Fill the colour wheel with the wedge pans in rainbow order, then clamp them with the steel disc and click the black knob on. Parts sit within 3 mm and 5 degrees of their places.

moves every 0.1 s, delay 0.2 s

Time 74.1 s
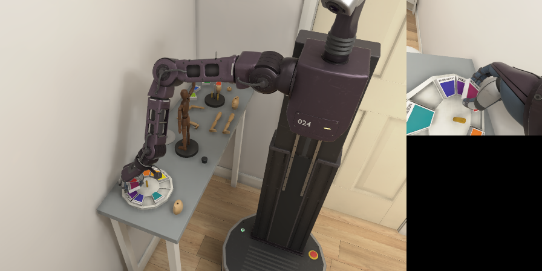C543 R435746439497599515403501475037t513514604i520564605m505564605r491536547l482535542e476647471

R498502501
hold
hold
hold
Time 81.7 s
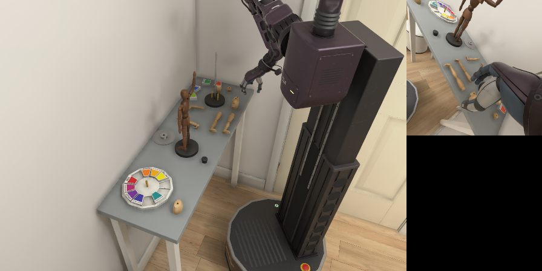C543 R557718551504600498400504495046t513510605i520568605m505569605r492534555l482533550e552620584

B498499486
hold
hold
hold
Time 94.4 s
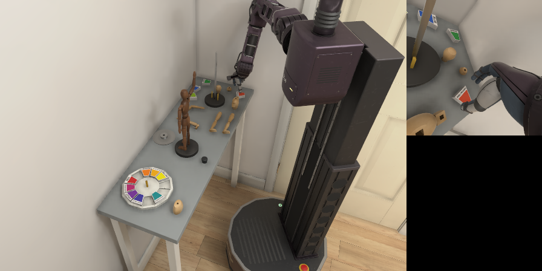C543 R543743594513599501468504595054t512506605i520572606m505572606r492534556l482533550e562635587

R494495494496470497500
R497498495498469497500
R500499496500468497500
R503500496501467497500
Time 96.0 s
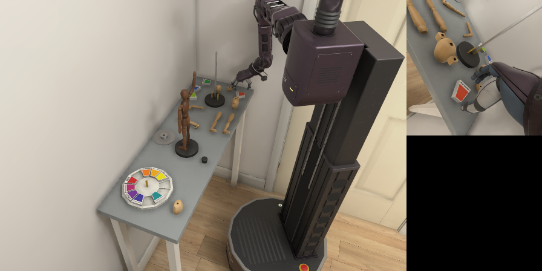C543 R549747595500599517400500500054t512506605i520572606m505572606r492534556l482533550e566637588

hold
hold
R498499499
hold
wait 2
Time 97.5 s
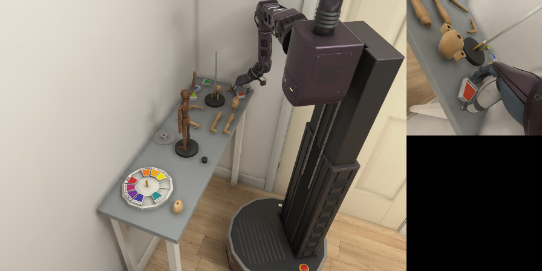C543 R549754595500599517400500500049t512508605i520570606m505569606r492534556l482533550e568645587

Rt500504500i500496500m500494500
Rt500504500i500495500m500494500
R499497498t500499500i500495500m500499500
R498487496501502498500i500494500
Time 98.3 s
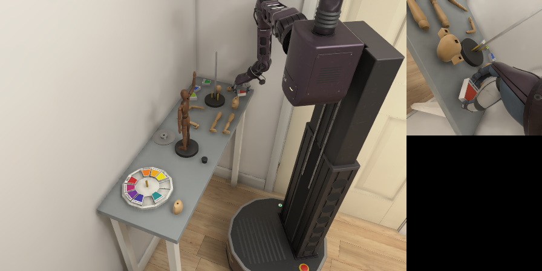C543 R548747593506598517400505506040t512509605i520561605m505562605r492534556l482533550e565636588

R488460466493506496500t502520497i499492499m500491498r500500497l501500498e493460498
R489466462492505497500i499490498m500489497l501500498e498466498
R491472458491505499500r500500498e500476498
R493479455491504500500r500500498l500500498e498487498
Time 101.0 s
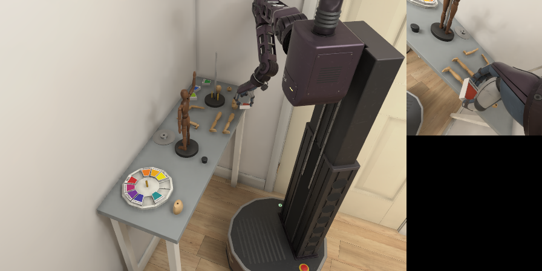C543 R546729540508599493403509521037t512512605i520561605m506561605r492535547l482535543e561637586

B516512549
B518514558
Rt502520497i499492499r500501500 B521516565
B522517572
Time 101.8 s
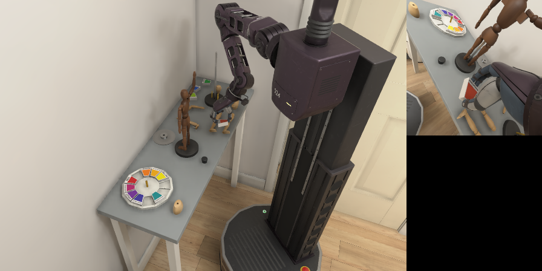C543 R516729505510599496401509488037t513512605i520562606m506561605r492536547l482535543e513637551

B526520583
B525519580
B524519576
B522517570
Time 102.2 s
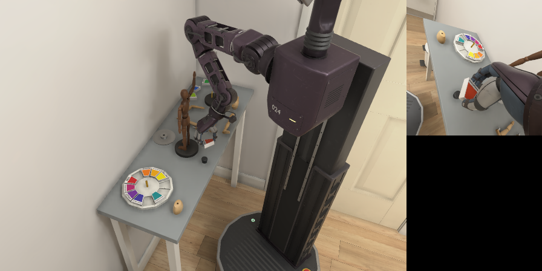C543 R503729474511599498407510465037t513512605i520562606m506561605r492536547l482535543e489637518

B519515562
B516512553
B514510543
B511508534
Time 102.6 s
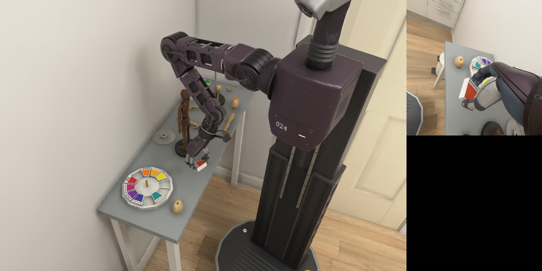C543 R497729446511599501415510448037t513512605i520562606m506561605r492536547l482535543e476637490

B507505522
B503502510
hold
hold
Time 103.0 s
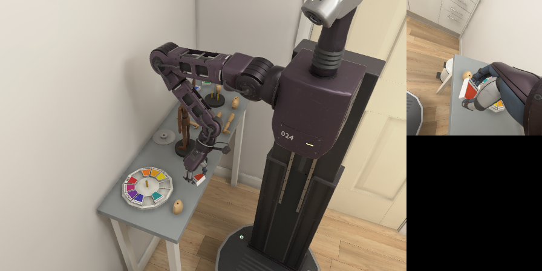C543 R497729434511599502420510441037t513512605i520562606m506561605r492536547l482535543e473636478

R496501503500503501500 B500500500
R491503504500507501500
R483506507500512502500
R478507511500515503500
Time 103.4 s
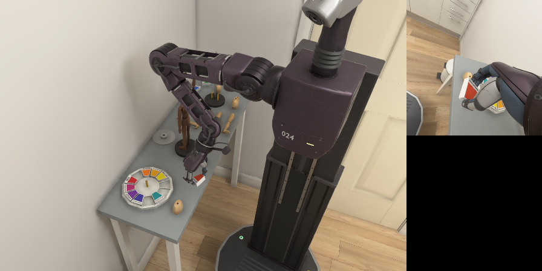C543 R496729435510599501419509443037t513512605i520562606m506561605r492536547l482535543e473636478

R471508515501520504500
R468509517502523504500
R464510518503526503500
R462510519503528503500
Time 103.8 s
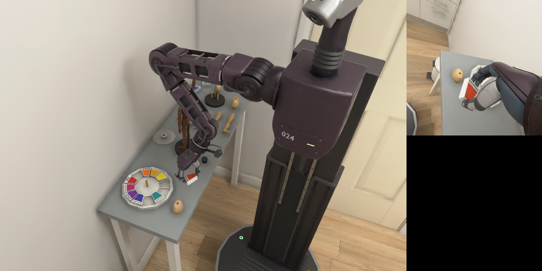C543 R486732440507600500408506462037t513512605i520562606m506561605r492536547l482535543e472636478

R459510520503530503500
R459511520504530503500
R458511520504531502500
R458511519505531501500
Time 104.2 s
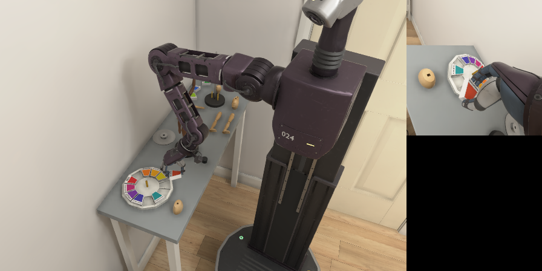C543 R471736448503600501400503499037t513512605i520562606m506561605r492536547l482535543e472636477

R459512517505531501500
R460512515506530500500
R463512512505528499500
R466511509505525498500
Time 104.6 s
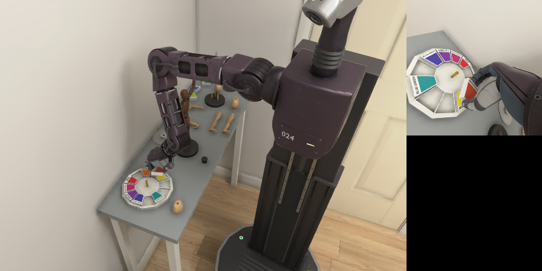C543 R455741455504600506408501539037t513512605i520562606m506561605r492536547l482535543e472639475

R470512505504522498500
R474511503504519497500
R481509501503515498500
R487506499503511498500
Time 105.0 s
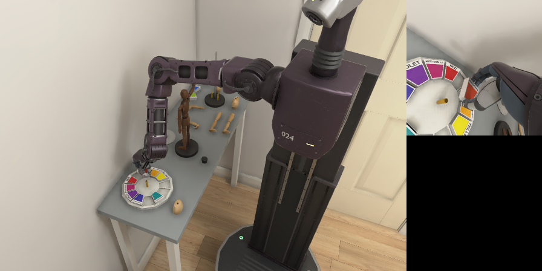C543 R442746459509599510426500567037t513512605i520562606m506561605r492536547l482535543e472648472

R494503499502506499500
R498501499
hold
hold
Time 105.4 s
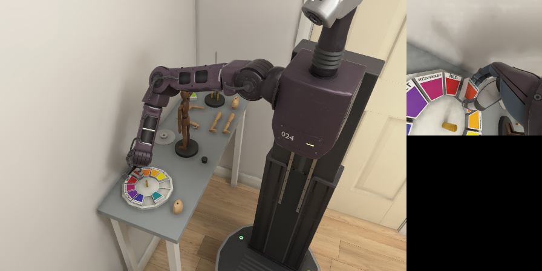C543 R437748459513598511435500576037t513512605i520562606m506561605r492536547l482535543e472652470

hold
Ri500491498m499489496
hold
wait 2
R500499500501499499500
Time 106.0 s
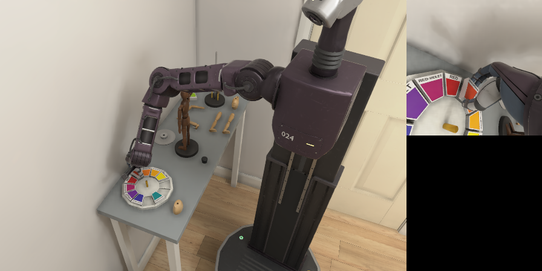C543 R437748459513598511435500576037t513512605i521561606m505561605r492536547l482535543e472652470

R499500500502498499500
R499501500503498498500
R500505500
R500508500502499499500
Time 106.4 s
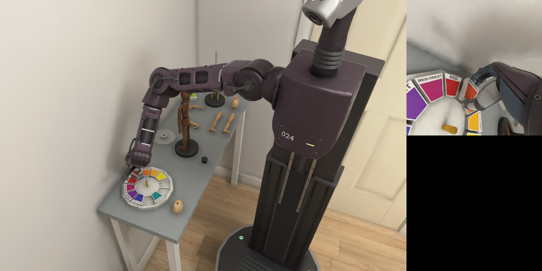C543 R437749459514598514434499575037t513512605i521561605m505561605r492536547l482535543e472653469

R500509500
R501509499
R501506499
hold
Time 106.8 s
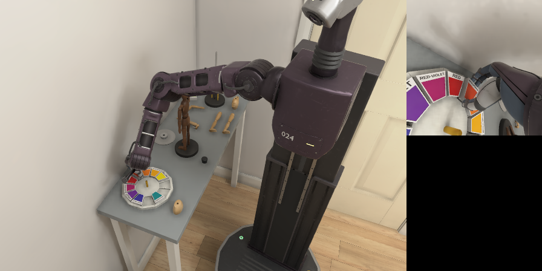C543 R436752459515598516433499574037t513512605i521561605m505561605r492536547l482535543e473656468

R500500500
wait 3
Rt500510499i499496500m500495499
Rt500499500i500499500m500499500
Rt500498500i500502500m500502500
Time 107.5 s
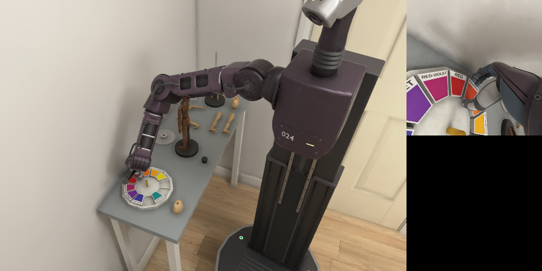C543 R436753459515598516433499574037t513511605i521561605m505561605r492536547l482535543e473657467

Rt500496500i500504500m500504500
Rt500495500i500510500m500509500r500500501l500500501
Rt500497500i500508500r500499504l500498504
Rt500501500m500505500r500499503l500499503
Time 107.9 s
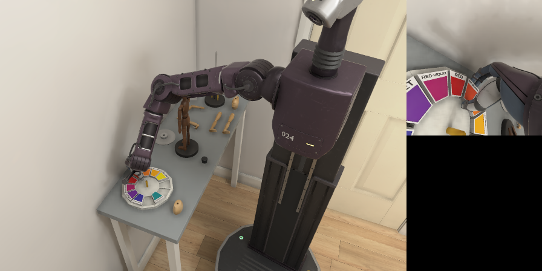C543 R436753459515598516433499574043t513508605i521564606m505564605r492536547l482535543e473657467

Ri499501500r500498505l501498504
Rr500500503l501499503
hold
R501496500499499501500r500500502
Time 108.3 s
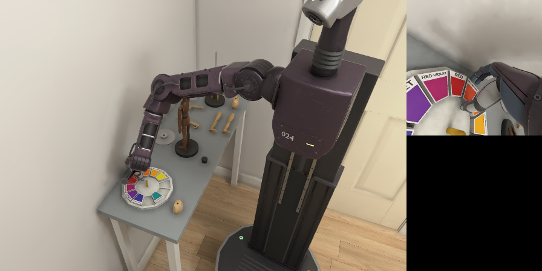C543 R436753459515598516433499574051t513507605i520571606m505570605r492534552l482533547e473657467

R502490500498498503500l500500501
R505484501496496506500l500500501
R511480501494493509500r500499501l500500501
R518481500492491512500m500501500
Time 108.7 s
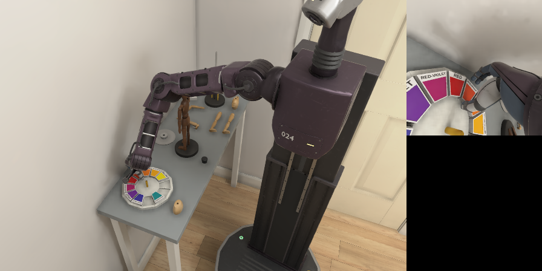C543 R436751459512598514432498573050t513508605i520571606m505570605r492534554l482533549e473653470

R526486499491490512500
R533492497490489512500
R538494496490488511500
R538495494491489509500
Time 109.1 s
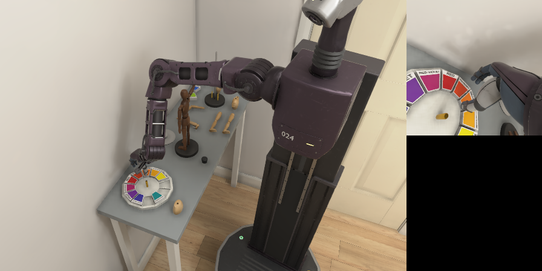C543 R443744459496600504424495565050t513508605i520571606m505571605r492534555l482533550e472644475

R536495493493490506500
R534495492495492504500e507505509
R535494493496493503500e514509517
R536493495496495502500e518509522
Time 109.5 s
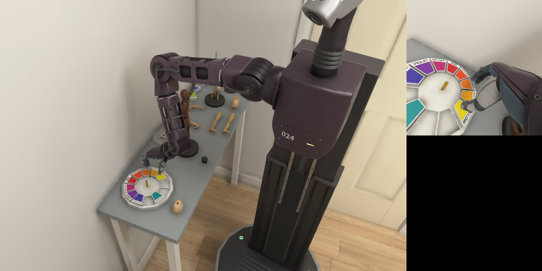C543 R457742457486599492416492554050t513508605i520571606m505571605r492534555l482533550e474643477

R539491498495496502500e520507524
R543491498493497502500e528511528
R545494496494499502500e555521546
R543497496497501502500e583532554
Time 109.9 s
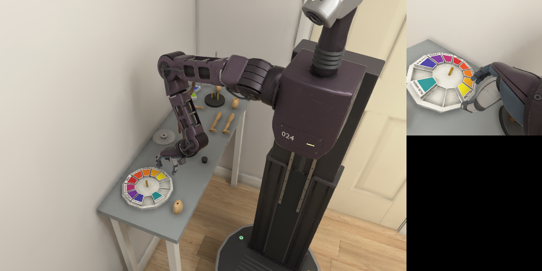C543 R471739455484597485413493548050t513508605i520571606m505571605r492534555l482533550e482647487

R538499497502504501500e602539547
R535501494505505500500e613545528
R531504492507506498500e607545506
R527506492506506496500e588537492
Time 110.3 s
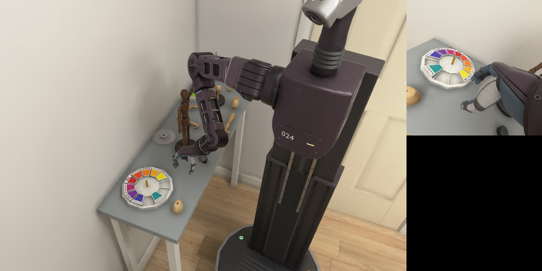C543 R486738454482597483414493551050t513508605i520571606m505571605r492534555l482533550e517661504

R522508494504504496500e562523488
R517509498501501497500e540510492
R512508501499499499500e522500498
hold
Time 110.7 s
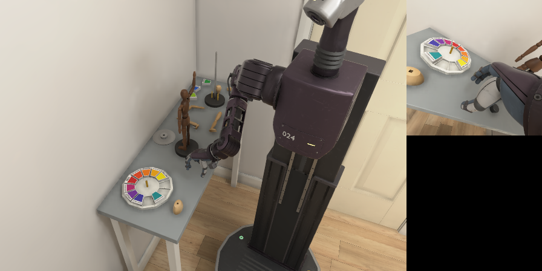C543 R496740452485599491417493556050t513508605i520571606m505571605r492534555l482533550e544671501

hold
hold
hold
hold
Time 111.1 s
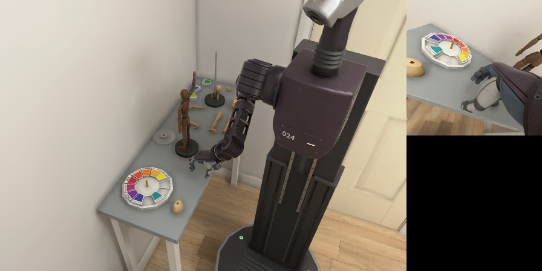C543 R498742453486598490417494555050t513508605i520571606m505571605r492534555l482533550e546671501

hold
R500501498
hold
hold
hold
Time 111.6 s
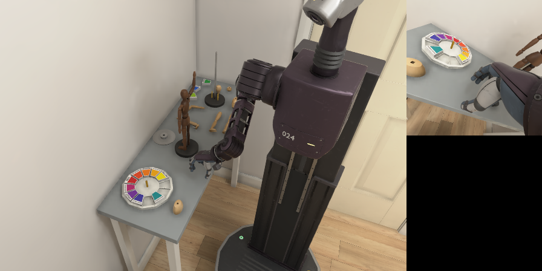C543 R498742452486598490417494555050t513508605i520571606m505571605r492534555l482533550e546671501

R500499499
B497498493
B491495478
B484492460
B479490446
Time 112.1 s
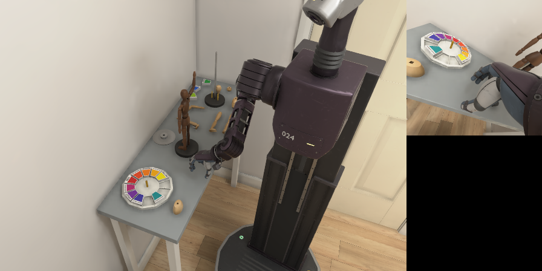C543 R499742455486599490418494557050t513508605i520571606m505571605r492534555l482533550e548671503

B475488436
B472486429
B471486428
B472487432
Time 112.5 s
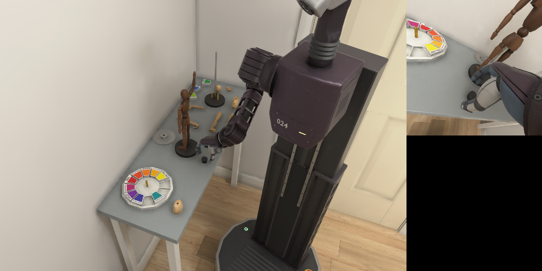C543 R506742481484598493429494570050t513508605i520571606m505571605r492534555l482533550e562671519

B476489441
B482491455
B489494470
hold
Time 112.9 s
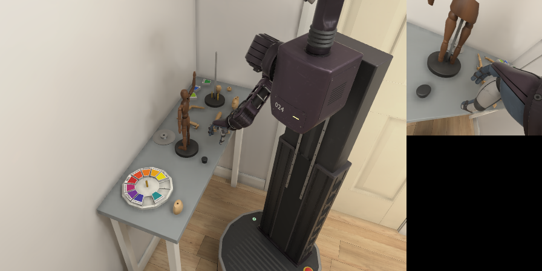C543 R517742504483598495442494581050t513508605i520571606m505571605r492534555l482533550e579671532

hold
hold
hold
hold
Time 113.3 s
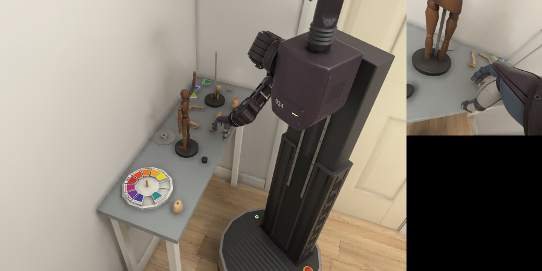C543 R518742506483598496444494582050t513508605i520571606m505571605r492534555l482533550e581671533

hold
hold
hold
R499500500
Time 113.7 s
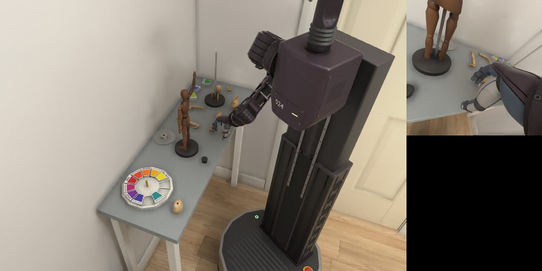C543 R518742506483598496444494582050t513508605i520571606m505571605r492534555l482533550e581671533

R496501506500501499500e503500498
R493503515500503498500e506501496
R488504526501505498500e507503493
R484505535501507497500e505505492
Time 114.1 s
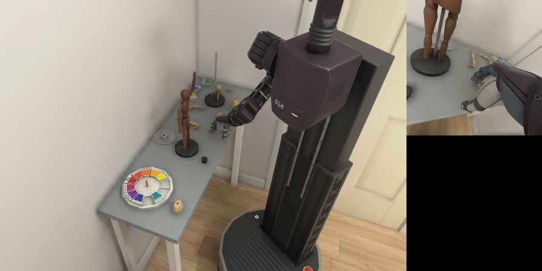C543 R517743509484599496445495583050t513508605i520571606m505571605r492534555l482533550e582671532

R479505545502509497500e503509490
R477505551501511496500e499514489
R476504557502512496500e490513495
R476503561501513496500e478507507
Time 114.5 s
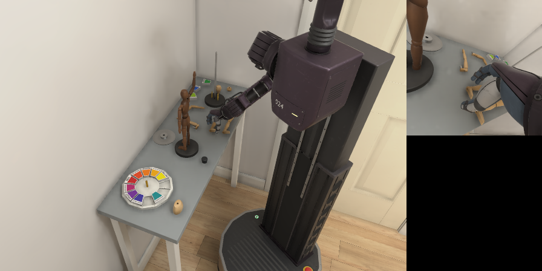C543 R510745526488599499454496589050t513508605i520571606m505571605r492534555l482533550e583674529

R475501563501514497500e469500516
R475501566501514497500e465497519
R476500566501514498500e463496518
R477499565500513499500e463496516
